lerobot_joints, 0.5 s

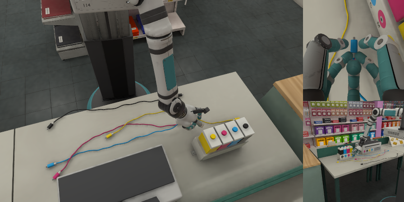R joints -22 77 80 80 33 18, 567 355 64, 1 58 -81, 36 -76 -54, 24, tips 0 -29 146, 27 -9 146, 7 7 145, 13 -17 93, -8 -4 145. Torso joints 940. Camera 920 45 897, -51 13 -85, 19 98 4
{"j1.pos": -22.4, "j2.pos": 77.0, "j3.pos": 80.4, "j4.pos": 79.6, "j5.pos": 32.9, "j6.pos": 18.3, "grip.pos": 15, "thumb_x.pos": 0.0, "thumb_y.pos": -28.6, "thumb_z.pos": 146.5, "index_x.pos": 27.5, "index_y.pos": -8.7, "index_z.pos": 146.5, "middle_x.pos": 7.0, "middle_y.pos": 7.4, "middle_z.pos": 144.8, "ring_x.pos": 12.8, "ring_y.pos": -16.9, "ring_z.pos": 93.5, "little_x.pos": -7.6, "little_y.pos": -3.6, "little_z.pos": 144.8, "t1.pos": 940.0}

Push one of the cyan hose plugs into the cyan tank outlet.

{"j1.pos": -32.3, "j2.pos": 70.3, "j3.pos": 86.6, "j4.pos": 76.0, "j5.pos": 13.7, "j6.pos": 44.9, "grip.pos": 6, "thumb_x.pos": 0.0, "thumb_y.pos": -29.2, "thumb_z.pos": 146.9, "index_x.pos": 27.2, "index_y.pos": -8.6, "index_z.pos": 146.3, "middle_x.pos": 0.7, "middle_y.pos": 1.4, "middle_z.pos": 139.7, "ring_x.pos": 12.8, "ring_y.pos": -16.9, "ring_z.pos": 93.3, "little_x.pos": -0.1, "little_y.pos": 1.4, "little_z.pos": 139.8, "t1.pos": 940.0}
